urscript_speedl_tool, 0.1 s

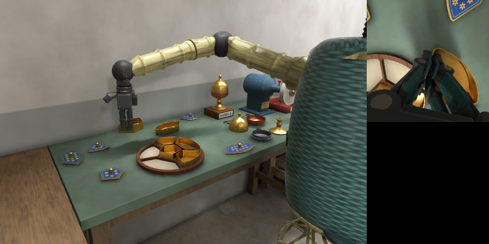R -241 381 1000, -2 100 0, -11 -1 99, 3. Base. Camera 499, 0 34 94, 100 1 0

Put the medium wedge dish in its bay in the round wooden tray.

speedl(in_tool([-0.133, -0.210, 0.018, 0.00, -0.03, -0.44]), a=5)
rq_move(255)
set_base([0.000, 0.000, 0.00])
